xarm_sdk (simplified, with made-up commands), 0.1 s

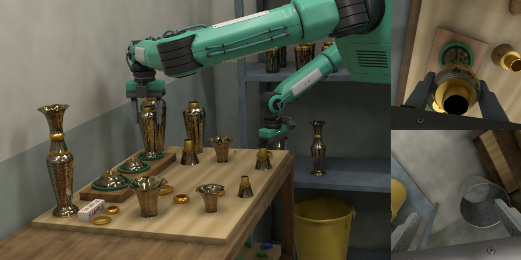R 560 -127 747, 0 0 -100, 0 100 0, 110. L 678 353 982, 0 1 -100, -86 -50 -1, 61. Base. Camera -692 1599 1394, 67 -71 -24, -74 -67 -6
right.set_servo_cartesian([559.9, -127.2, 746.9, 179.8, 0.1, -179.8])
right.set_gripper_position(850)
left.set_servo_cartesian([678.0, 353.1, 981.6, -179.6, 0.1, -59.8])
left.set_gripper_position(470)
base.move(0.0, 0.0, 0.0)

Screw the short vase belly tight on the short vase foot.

right.set_servo_cartesian([560.5, -126.9, 746.4, 179.9, 0.0, -179.8])
left.set_servo_cartesian([677.2, 352.4, 971.6, -179.7, 0.2, -60.1])
left.set_gripper_position(394)
base.move(0.0, -0.3, 0.0)
